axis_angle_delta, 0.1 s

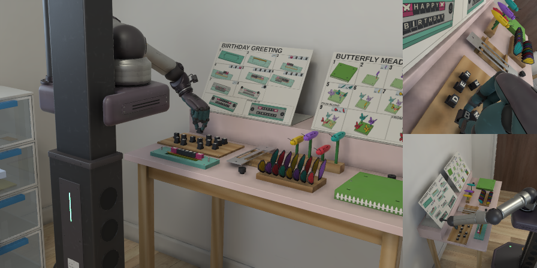R 589 132 63, -1 -1 -100, 5 -100 1, 2, tips 15 35 124, 16 59 125, 7 44 64, -9 41 57, -22 41 52. Base. Camera -1005 -1055 589, 77 57 -27, 60 -80 2

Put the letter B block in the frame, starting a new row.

position: 0.0 0.0 0.2; rotation: 0.00 0.00 1.00 21.6; gripper: 0.0; thumb: 0.1 1.2 -0.4; index: 0.2 -1.1 -0.4; middle: 0.0 0.0 -0.1; ring: -0.1 0.1 -0.1; little: 0.0 0.0 -0.1
base: 0.0 0.0 0.0
